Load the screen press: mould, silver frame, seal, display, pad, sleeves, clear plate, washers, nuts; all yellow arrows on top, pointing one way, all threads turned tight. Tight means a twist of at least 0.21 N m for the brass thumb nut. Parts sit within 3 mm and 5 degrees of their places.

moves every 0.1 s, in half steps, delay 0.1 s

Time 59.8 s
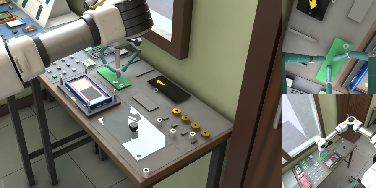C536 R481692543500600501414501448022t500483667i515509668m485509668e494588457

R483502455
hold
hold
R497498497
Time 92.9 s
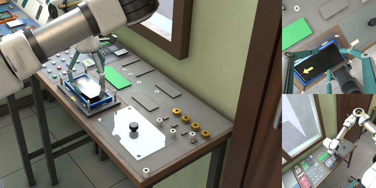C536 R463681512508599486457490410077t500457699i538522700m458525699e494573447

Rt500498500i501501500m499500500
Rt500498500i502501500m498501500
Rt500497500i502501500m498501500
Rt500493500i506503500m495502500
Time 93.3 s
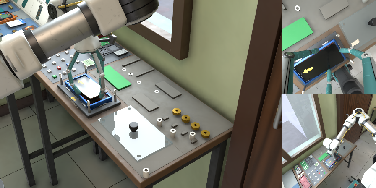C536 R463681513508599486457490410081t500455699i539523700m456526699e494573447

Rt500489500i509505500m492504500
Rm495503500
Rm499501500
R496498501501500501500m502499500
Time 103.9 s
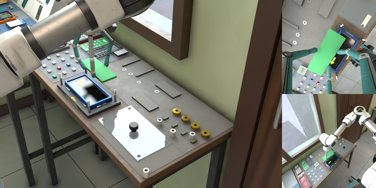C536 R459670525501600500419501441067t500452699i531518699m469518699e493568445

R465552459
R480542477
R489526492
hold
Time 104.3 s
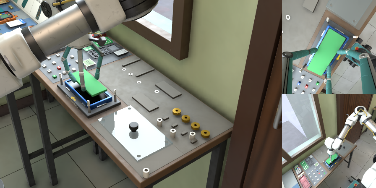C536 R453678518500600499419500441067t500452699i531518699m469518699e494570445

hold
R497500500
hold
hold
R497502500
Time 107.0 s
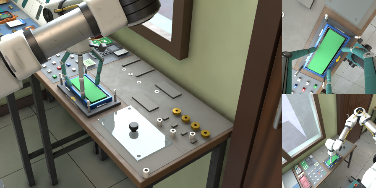C536 R453681518499600499420499440091t500448699i545526700m455526700e495572444

R540432472500498500500t500503500i498498500m502499500e508468435
R569434447500494500500t500509500i493495500m507496500e517472401
R595450425500492500500t500512500i490494500m510494500e521484380
R610476406500490500500t500512500i490494500m510494500e526506360
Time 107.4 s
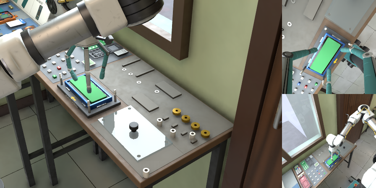C536 R463671511499600500421499438076t500456699i539522700m461522700e497568431

R614498396500490500500t500512500i489494500m510494500e524520357
R609512388499490499500t500512500i489494500m511494500e518530357
R603518382499490499500t500512500i489494500m511494500e509534357
R593520378499488499500t500511500i490494500m511494500e501536354
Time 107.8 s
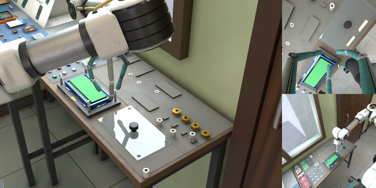C536 R481672493499600500425499434045t500472699i525515700m474515700e500571408

R584520372499488499500t500504500i495497499m505497499e491538353
R575520368500490497500i499499500m501499500e480538350
R566522363500490497500t500501500i498499500m502499500e470544352
R559520358500490497500t500507498i492496498m508496498e459548349
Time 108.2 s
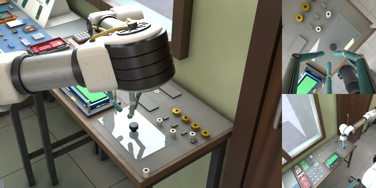C536 R495675472499600500429500430034t500476699i520512699m480512699e498577384

R550520353499490499500t500501500i499499500m501499500
R542520350499490499500t500504499i494497498m506497498
R534520347499490499500t500498501i503502501m497502501e425588349
R524518354499490499500
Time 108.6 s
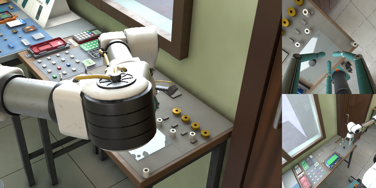C536 R503679449499600501433500426023t500481698i515509698m485509698e489587359

R515516368499490499500
R507512402
R503506438
R500502469
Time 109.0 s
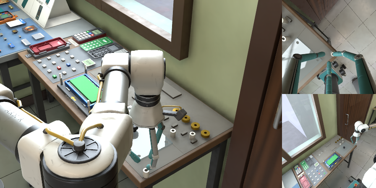C536 R505682430500600501436500423029t500479699i518511699m482511699e477598343

hold
hold
hold
hold
R499508501
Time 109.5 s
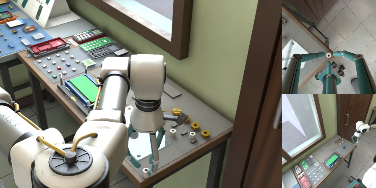C536 R505682429500600500437500423029t500479699i518511699m482511699e476599342

R497520503
R496528501
R496532501
R496526501
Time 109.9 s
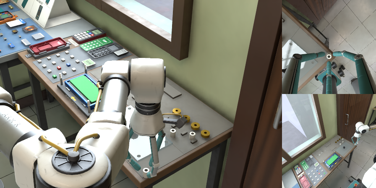C536 R505686429500600500437500423029t500479699i518511699m482511699e477599343

R496520501
hold
R499504501
hold
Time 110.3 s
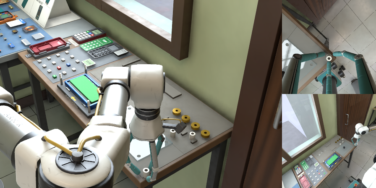C536 R505689429500600500437500423029t500479699i518511699m482511699e477600343

Rt500502500i498499500m501499500
R497498500t500504500i497498500m503498500
Ri497498500
Rt500504500i497498500m503498500
Rt500504500i497498500m503498500
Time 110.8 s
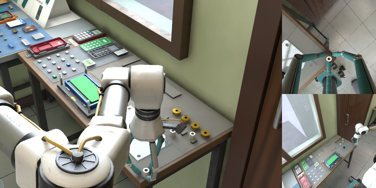C536 R505689429500600500437500423022t500483699i515509699m484509699e477600343

Rt500504500i497498500m503498500
Rt500504500i497498500m503498500
Rt500504500i497498500m503498500
Rt500499500i496498500m504498500
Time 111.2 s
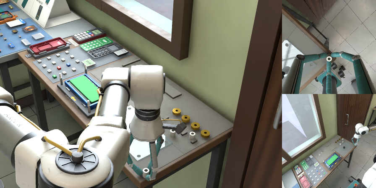C536 R505689429500600500437500423014t500488699i512507699m488507699e477600343

Rt500502499i496498499m504498499
Rt500504498i495497498m505497498
Ri496498498m504498498
Rt500504499
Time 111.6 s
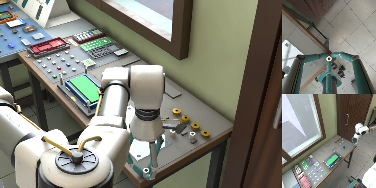C536 R505689429500600500437500423013t500488699i511507699m488507699e477600343

hold
Ri496497498
Rm504497498
hold
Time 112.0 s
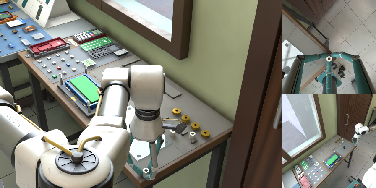C536 R505689429500600500437500423013t500488699i511507699m488507699e477600343

hold
R497490503
R497480508
R496458533
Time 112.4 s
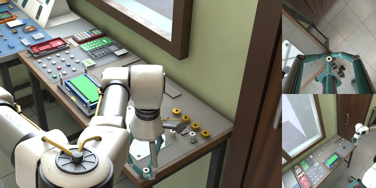C536 R505688429500600500437500423013t500488699i511507699m488507699e477600343

R490442564
R485440609
R475448644
R465462668
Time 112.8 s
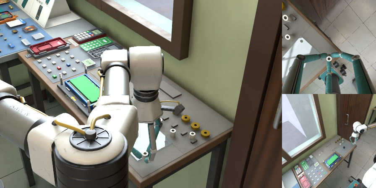C536 R504679443500600500437500423013t500488699i511507699m488507699e486592355

R454474677500498500500
R443482674e571452670
R433484670e557458670
R423484663m503497499e541462665
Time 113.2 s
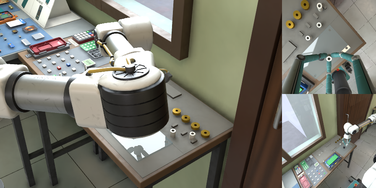C536 R496676471500600499437499422013t500488699i511507699m488507699e499584382

R413484656e527468663
R403486646e517474658
R394486640e506478658
R384486633e496482654
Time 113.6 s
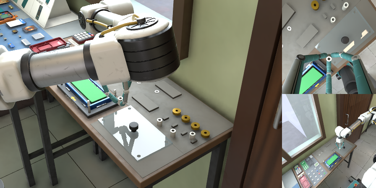C536 R482674495500600499437500422013t500488699i511506699m488506699e503578410

R374484626e485482654
R365486619e475484653
R355484612501498501500e465486651
R345486605e452492647
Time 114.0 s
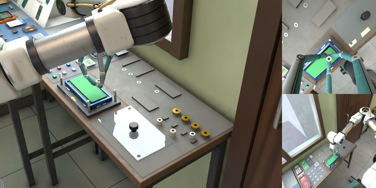C536 R461672515501600499437500422013t500488699i511506699m488506699e499575436

R342486597e442490643
R353490580i497497499
R373498563
R411508538
